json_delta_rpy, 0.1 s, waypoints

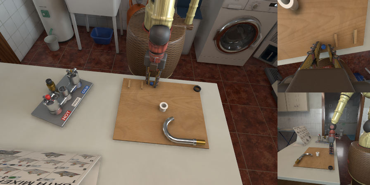R 383 -21 30, -1 1 -100, -19 -98 -1, 28. Camera 952 -96 686, -60 1 -80, -5 100 5

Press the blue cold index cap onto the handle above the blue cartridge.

{"arm": {"position": {"x": 0.1, "y": -0.3, "z": -0.5}, "rotation": {"roll": -0.1, "pitch": 0.1, "yaw": 0.5}, "grip": 0.05}}
